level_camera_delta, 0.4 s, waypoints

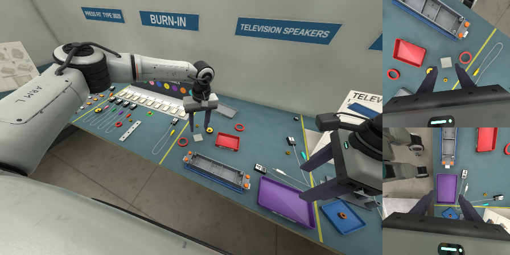R 312 351 124, 0 100 0, 52 0 85, 80. L 35 444 404, 0 100 -1, -98 0 -22, 56. Base. Camera 528, 0 74 67, 100 0 0

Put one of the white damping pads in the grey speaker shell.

R500500500 L500568500500500500500
